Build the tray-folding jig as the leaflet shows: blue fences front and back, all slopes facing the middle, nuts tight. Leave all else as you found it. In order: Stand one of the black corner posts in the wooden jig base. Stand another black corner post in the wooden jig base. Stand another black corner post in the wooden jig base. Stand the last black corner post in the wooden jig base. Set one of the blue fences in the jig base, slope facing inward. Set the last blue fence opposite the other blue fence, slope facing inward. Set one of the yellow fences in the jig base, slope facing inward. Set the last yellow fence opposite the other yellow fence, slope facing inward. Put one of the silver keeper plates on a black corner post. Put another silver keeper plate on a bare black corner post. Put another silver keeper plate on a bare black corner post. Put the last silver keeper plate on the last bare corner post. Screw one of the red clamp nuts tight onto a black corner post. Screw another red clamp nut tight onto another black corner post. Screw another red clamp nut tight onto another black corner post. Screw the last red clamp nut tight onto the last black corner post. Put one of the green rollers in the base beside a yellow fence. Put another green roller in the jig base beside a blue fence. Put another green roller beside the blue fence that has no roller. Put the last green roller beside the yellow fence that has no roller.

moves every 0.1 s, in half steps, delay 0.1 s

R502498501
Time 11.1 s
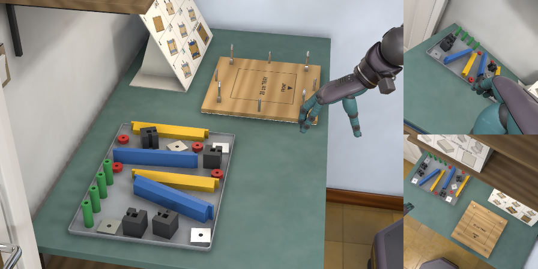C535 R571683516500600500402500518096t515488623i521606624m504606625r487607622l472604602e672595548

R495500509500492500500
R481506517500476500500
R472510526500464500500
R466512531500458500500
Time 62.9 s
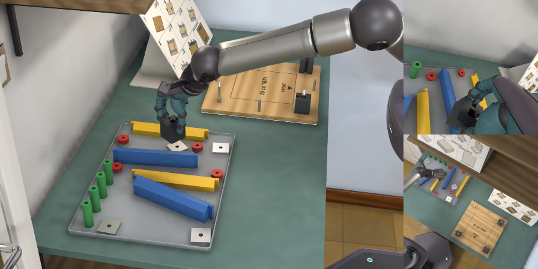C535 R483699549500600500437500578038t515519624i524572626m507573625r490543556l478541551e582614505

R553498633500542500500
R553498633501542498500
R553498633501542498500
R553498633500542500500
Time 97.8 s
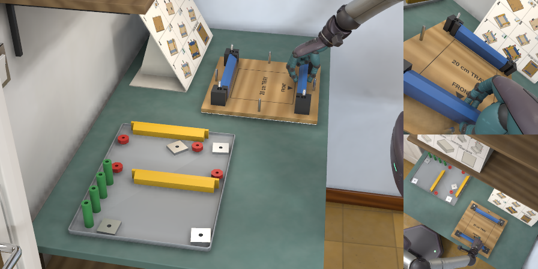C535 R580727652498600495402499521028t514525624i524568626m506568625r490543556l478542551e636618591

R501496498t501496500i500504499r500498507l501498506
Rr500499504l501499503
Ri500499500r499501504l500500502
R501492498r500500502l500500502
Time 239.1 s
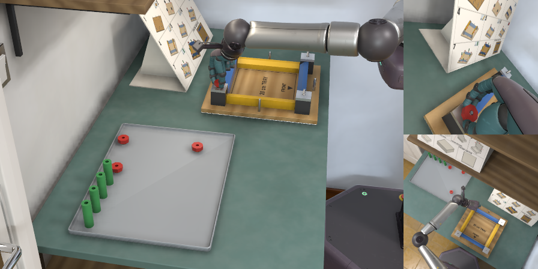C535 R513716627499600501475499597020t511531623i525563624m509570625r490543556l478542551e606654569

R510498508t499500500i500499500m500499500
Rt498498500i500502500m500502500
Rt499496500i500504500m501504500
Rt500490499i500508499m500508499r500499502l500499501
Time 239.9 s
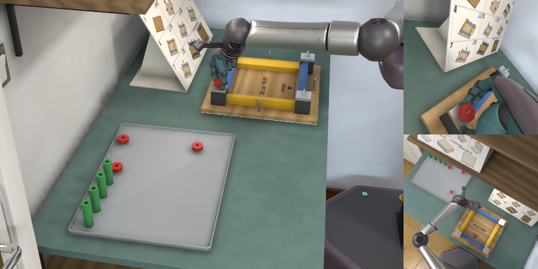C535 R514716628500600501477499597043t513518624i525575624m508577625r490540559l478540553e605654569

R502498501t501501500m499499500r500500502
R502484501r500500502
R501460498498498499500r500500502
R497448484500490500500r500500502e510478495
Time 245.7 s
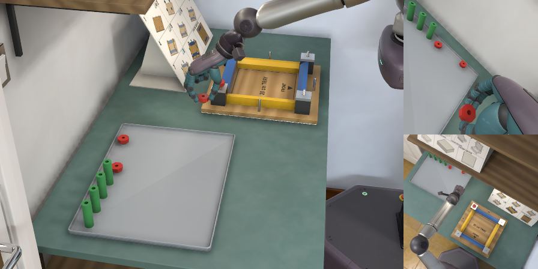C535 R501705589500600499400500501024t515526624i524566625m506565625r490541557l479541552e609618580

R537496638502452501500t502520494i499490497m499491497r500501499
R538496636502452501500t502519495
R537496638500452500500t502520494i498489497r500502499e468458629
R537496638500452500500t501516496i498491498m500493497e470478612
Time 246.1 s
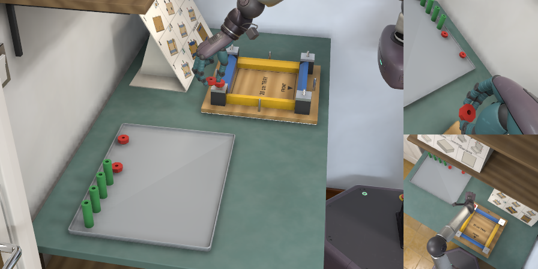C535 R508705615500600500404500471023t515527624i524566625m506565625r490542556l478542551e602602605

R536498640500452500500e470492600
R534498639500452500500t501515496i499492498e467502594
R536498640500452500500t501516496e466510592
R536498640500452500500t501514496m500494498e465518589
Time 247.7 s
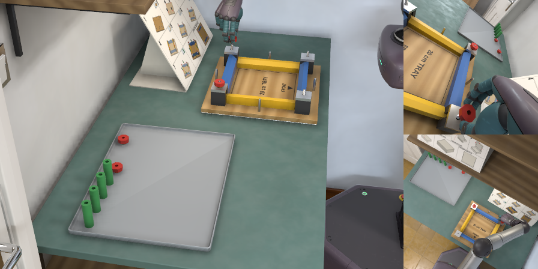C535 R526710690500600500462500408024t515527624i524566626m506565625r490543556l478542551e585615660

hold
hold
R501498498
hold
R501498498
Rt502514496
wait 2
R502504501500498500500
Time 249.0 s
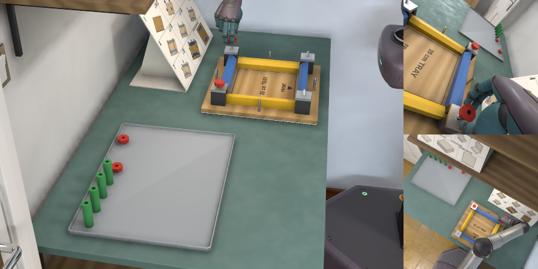C535 R525711689500600500462500407023t515527624i524566625m506565625r490543556l478542551e584616660

R503528499
R502520501t502517495i499490497
Rt501517495
R503502499t501518495
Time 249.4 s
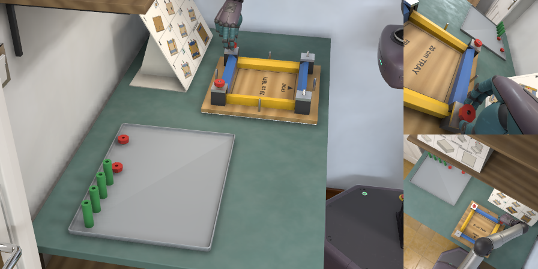C535 R526715689500600500462500407023t516527624i523566625m506565625r490543556l478542551e583618661

Rt501520494i498490497m500493497
Rt501522493i498489497m500492497
Rt502523493i498488497m500491497
R503502499500514500500
R503502499500538500500
R503502499500570500500t502522493i499489497m499492497e515462469
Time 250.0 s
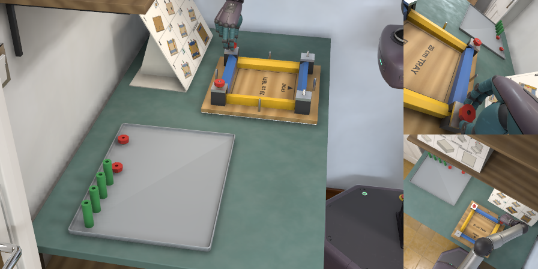C535 R526715689500600500459500409023t515527624i523565625m507564625r490543556l478542551e583618661

R503502499500600500500t502521494i499490497
R503502499500620500500t501520494m500493497e528440438
R504502499500632500500
R504502499500636500500t502519495i498492498m500494498e531448418
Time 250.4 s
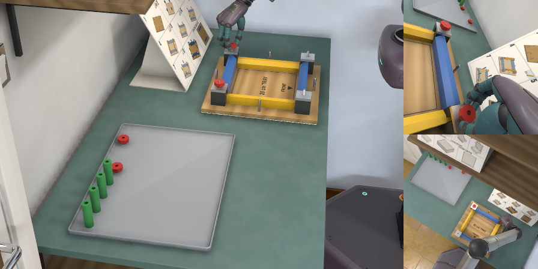C535 R526715689500600500416500445023t515526624i524565625m506564625r490543556l478542551e587610655

R504502499500636500500t502519495
R505502498500626500500
R505502498500612500500
R505502498501596498500e503498423
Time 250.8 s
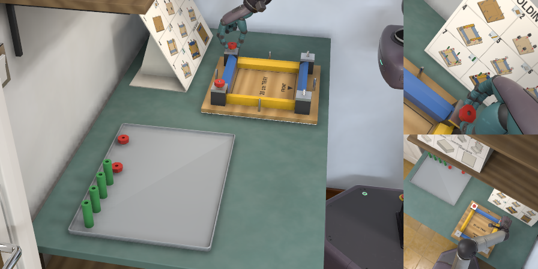C535 R526715689500600499402500517023t514526624i523565625m506564625r490543556l478542551e592602641

R505502498500584500500e490520408
R504504499502572501500t504517495
R503504499502568501500
R503504499502568501500
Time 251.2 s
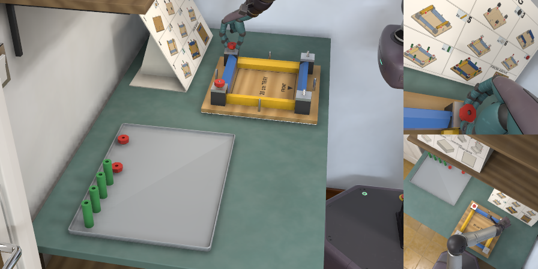C535 R526715689500600499421501561023t514527624i523566625m506565625r490543556l478542551e592603627

R503502499501574498500t503518495i499490497
R503502497501580498500t503520494i499489497m500492497e476678350
R501502496501588498500
R501502496503600499500
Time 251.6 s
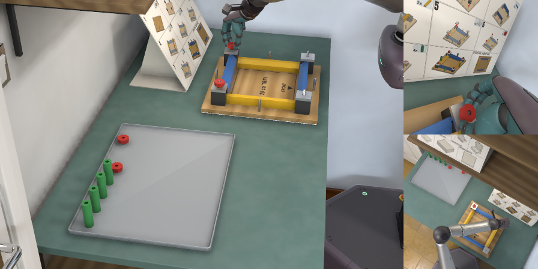C535 R526715689500600499453501588023t515527624i524566625m506565625r490543556l478542551e586624602

R501502498503610499500
R501502498503622499500e467624516
R501502498501630498500
R501502498500634500500e448562590
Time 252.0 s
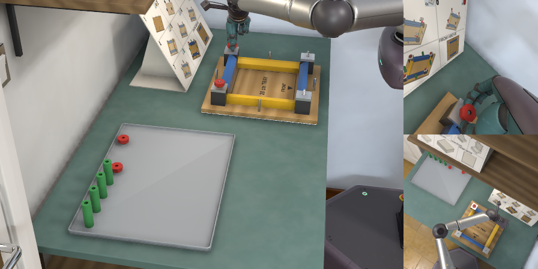C535 R526715689500600499505501600023t514528624i524566625m506565625r490543556l478542551e583650594

R501502498500636500500
R501502498501636498500
R501502498499636497500
R502500501499608497500
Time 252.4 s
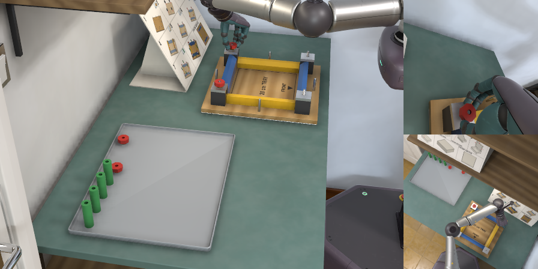C535 R526716689499600500580500560023t515528624i524566625m506566625r490543556l478542551e574658610

R502500501498566499500
hold
R503500499
hold
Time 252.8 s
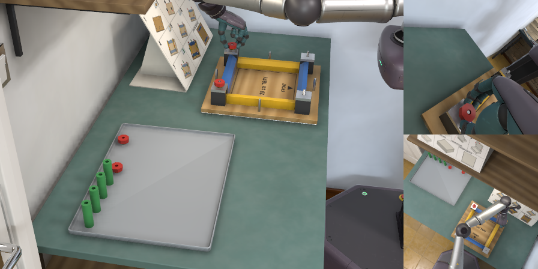C535 R526715689500600500597500525023t515528624i524566625m506565625r490543556l478542551e570657627

hold
R502498501t502514496i498492497m500494498
R502496501500494500500t501504499i500498499m500498499
R502496501500472500500t500499500i500501500m500501500
R502496501500446500500t500497500i500503500m500503500
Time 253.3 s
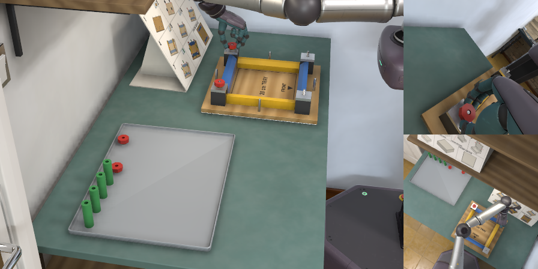C535 R526715689500600500597500526024t516527624i524567625m506566625r490543556l478542551e570657627

R502496501499414502500t499495500i500505500m500506500e525500398
R502498501499390502500t499493500i500506500m500507500r500499502l500499501
R502496501502372501500t499496500i500505500m500507500r500498506l501498505
R504496499502366501500t500498500i500502500m500503500r500498504l500498504e556474375
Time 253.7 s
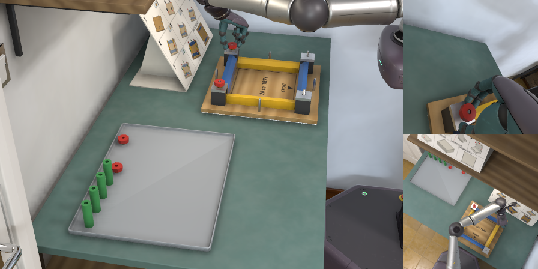C535 R525715689499600499578501563034t515523624i524572625m506572625r490543556l478541551e574656613

R506496500503364499500m500500499r500498506l501498504
R506498502504364499500i500499500m500498500r500499505l501498503
R506498502504372501500r500499505l501499503
R506498502504382501500r500500502e532356517
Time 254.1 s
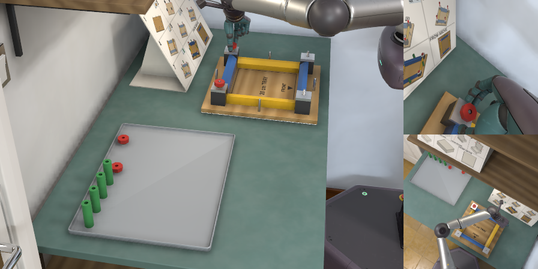C535 R525715688500600498520502598039t515520624i524574625m506574625r490541562l478539556e582648595

R506498502501396503500r500500502
R505498504501410503500r500500501l500501501
R505498504501424503500
R504496501502434501500
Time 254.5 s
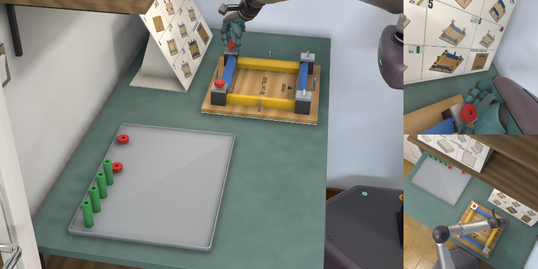C535 R526716689501600498449502586038t515520624i524574625m506573625r490540566l479538558e587622604

R502496501502440501500l500500501
R502494501502442501500
R501494503501444503500
R500492500501444503500
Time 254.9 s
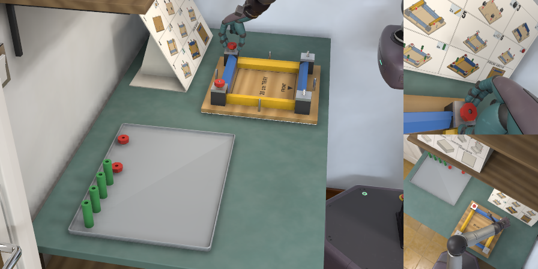C535 R526716689501600499421501562038t515520624i524574625m506573625r490540566l478539559e593601632

R500492500499440502500
R498492499499432502500e555494648
R497494501499416502500e544510630
R498496499499396502500
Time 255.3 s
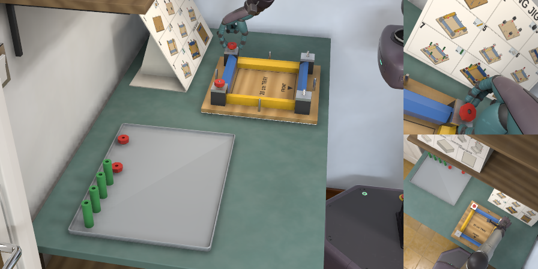C535 R526715689501600500405501532038t515520624i524574625m506573625r490540566l478539560e604594662

R500498500497378501500
R502500501497368501500
R504502501498364499500
R506502500498362499500e459578551
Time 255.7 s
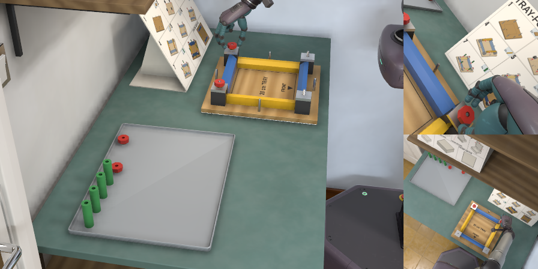C535 R525715689500600501405500467038t515520624i524574625m506573625r490540566l478539560e607599678

R506504500499362497500
R506504500499362497500
R504504499499364497500
R504502499501364498500
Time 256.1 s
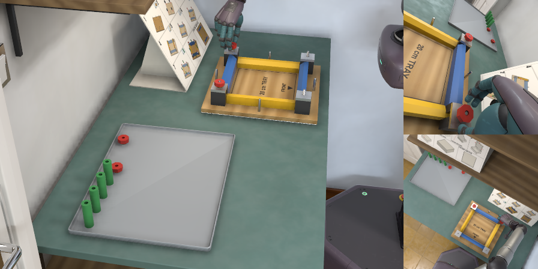C535 R525715690499600500458500409038t515520624i524574625m506573625r490540566l478539560e600613686

R504502499501392498500
R505502498499434496500
hold
hold
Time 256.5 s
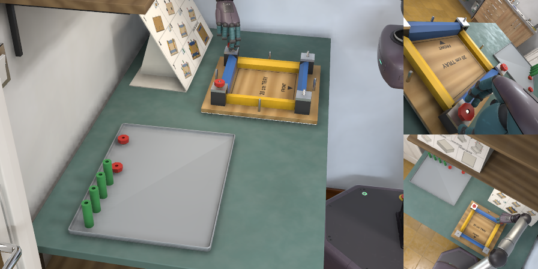C535 R525715690499600500521500402038t515520624i524574625m506573625r490540566l478539560e590627685

hold
hold
R501500498t500506500i500495500m500495500
R501502498t500509500
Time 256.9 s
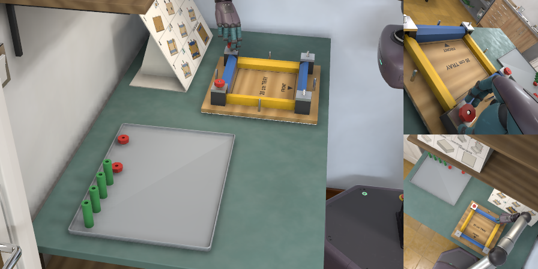C535 R526715690500600500524499403038t515521624i524573625m506573625r490540566l478539560e589628685

R503502499502502501500t500504500i500495500m500495500
R503502499t500503500i500495500m500495500
R503500499500504500500t500499500i500499500m500499500
R503500499500508500500t501514496i499493498m500494497r500500498l501501499
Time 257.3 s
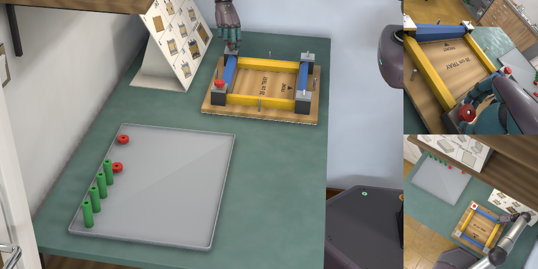C535 R525715689500600500524500403026t515526624i524568626m506567626r490540566l478539560e589628685

R502500501500526500500t503528491i498488496m499488495r500500497l501500497
R502500501500552500500t504534487i497484495m499485494e525462507
R503498499499584502500m499486494r500500497l501500497
R504498499499610502500i498483495m500485494r500500497l501500497
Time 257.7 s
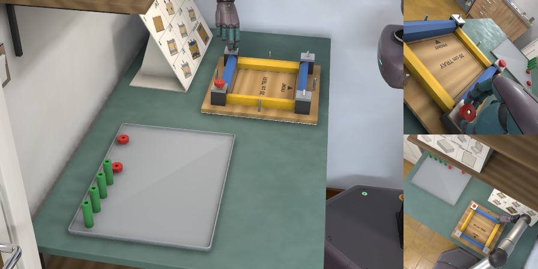C535 R525716690501600500511500401022t515529624i524566625m506565624r490540564l479539557e591625686

R504498499499628502500t504530488i498484495m500486495
R503498497500634500500t504529489m500487495r500500497l500500498e561408477
R503498497500636500500t503525491i498487496m499489496l500500498
R503498497500638500500t503522493i498489497m500491497r500501497
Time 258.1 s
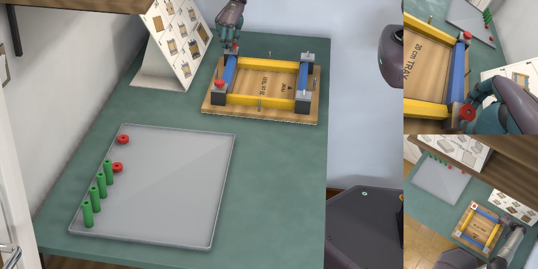C535 R526716690500600500445500416022t515528624i524566625m506565625r490540561l479539554e601611686

R503498497500638500500t503520494i499491497m500492497l500501498
R503498497500636500500t502518495i499492498m500494498
R503498497502624501500t502516495i499493498r499501498
R503500497502610501500t503516496m500495498l500501499
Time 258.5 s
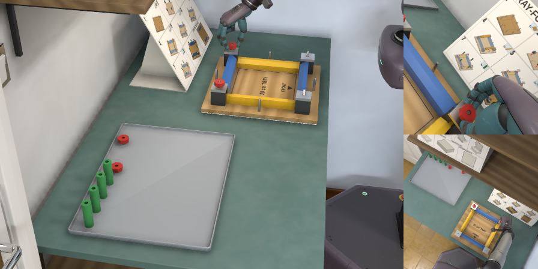C535 R526716690501600499400500491023t514528624i524566625m506565625r490541558l479540552e608599677

R503500497502590501500m500494498r500501499
R501500496500574500500t503518495i498491498m500492497r500502499l500501499
R501500496500562500500t503519494i498490497
R499502496502556501500i498489497m500491497l500501500
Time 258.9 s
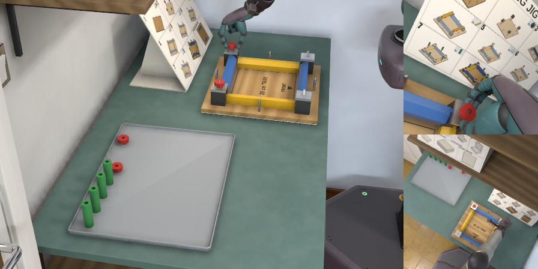C535 R526716689500600499409501542023t515529624i524567625m506566625r490542556l478541551e603595659

R499500496503554499500
R499500497503552499500t502520494m499490497
R499498497503556499500t502520493i498488496m499490496
R499500497503560499500t502521493i498488497
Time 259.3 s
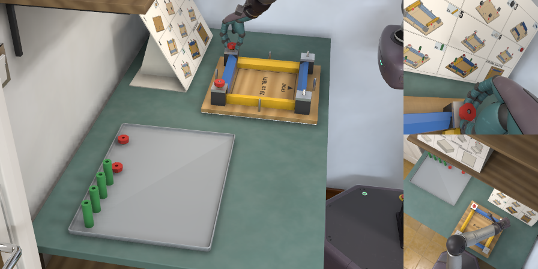C535 R526716689500600499428501569022t515529624i524567625m506565625r490543556l478542551e592603627

R499498497503570499500
R499498497501582498500t502523492
R497498497501598498500
R497498497501610498500
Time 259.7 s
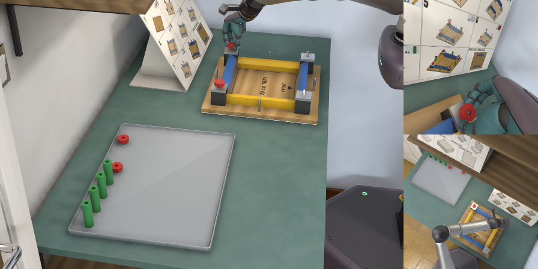C535 R526716689499600498463501593022t515528624i523567625m506565625r490543556l478542551e586627600

R499498497503622497500t503522493i499489497m500492497e466642501
R499498497503630497500t503521493
R498498499501636496500t504520494i499490497e447580585
R500500500501638496500t504519494i499491497m500492497
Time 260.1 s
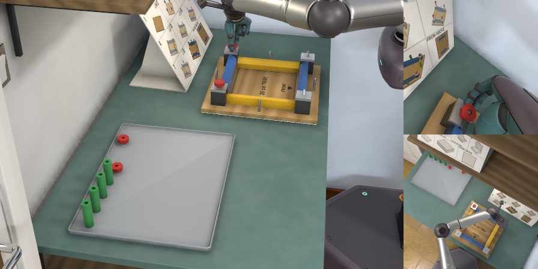C535 R526716689499600499523501597022t513528624i524566625m506566625r490543556l478542551e581651596

R500500500499638496500t505518494
R500498500499636496500t506517495
R502496501499608496500t506518495e469506633
R502496501499566497500t506520493i498488497m500489496
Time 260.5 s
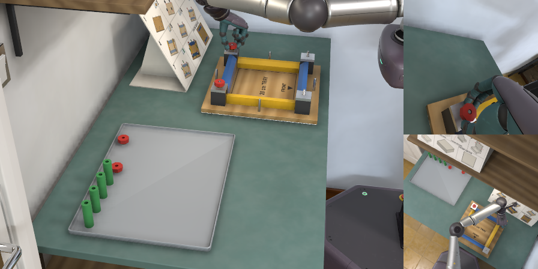C535 R525716689499600500590501543023t513529624i524567625m506566625r490543556l478542551e572657617

Rt505522493
hold
hold
hold
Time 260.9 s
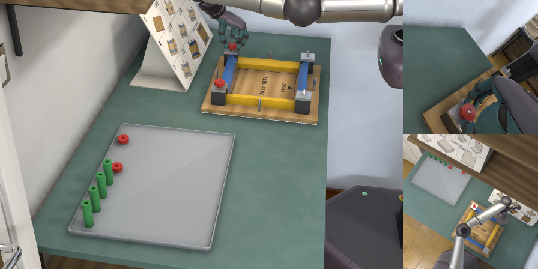C535 R525716689499600500597500524022t514529624i524567625m506566625r490543556l478542551e570657627

R502496501t503515496i499492498m500493498
R502494501499492497500t501504499i500498499m500498499e502486501
R502494501499470497500t500499500i500501500m500501500
R503494499500444500500t500497500i500504500m500503500
R503496499500410500500t500494500i500505500m500505500
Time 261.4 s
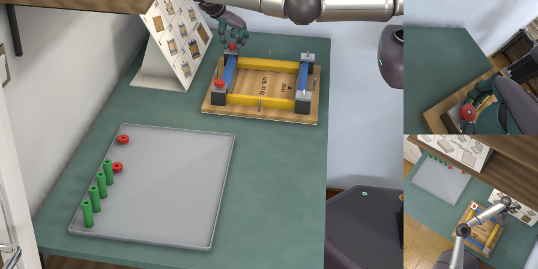C535 R525715689500600500596500528025t514528624i524568625m506567625r490543556l478542551e570656626

R503496497500386500500t501493500i500506500m500507500r500499502l500500503
R505496498501370498500i500503500m501506500r500498506l501498505
R505498498503364499500t501498500m501502500r500499504l501497505e554462381
R505498498503360499500r500497504l501498504
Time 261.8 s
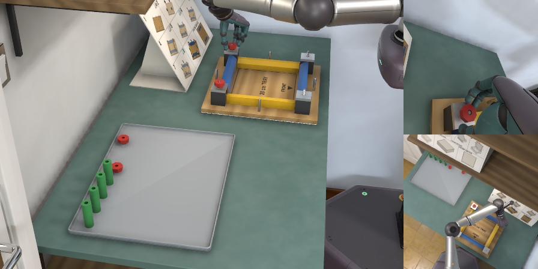C535 R525715689499600499564502577038t514521624i524574625m506574625r490542558l478541553e576652608

R506498500504362499500m500498500r500498504l500500503
R506498500504370499500l500500502
R506500500504380501500l500500502e536348538
R504502499502394501500r500501501
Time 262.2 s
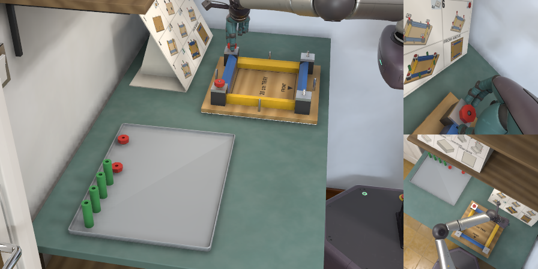C535 R525715689500600498500502600038t515521624i524574625m507574625r490539563l478540558e584638596

R504500501502406501500r500501501
R504498501502418501500r500501501
R502494501501426503500
R500492500501432503500r500500501
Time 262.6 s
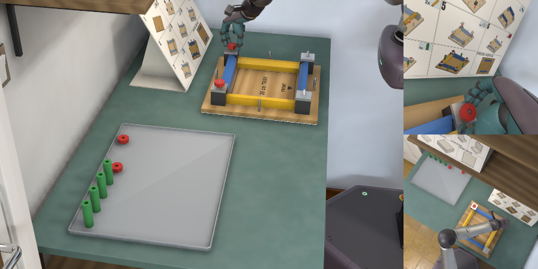C535 R526716689501600499438502578038t515521624i524574625m506573625r490540565l478539559e589610616

R498490499501436503500
R498490499501436503500
R498492499499436502500
R499494502499434502500
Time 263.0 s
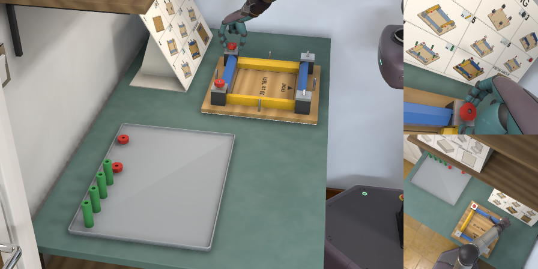C535 R526716689501600500413501549038t515521624i524574625m506573625r490540566l478539559e599595649

R497496501499418502500e565520667
R499496502497398501500
R499496502497378501500
R501496503497368501500e526572621
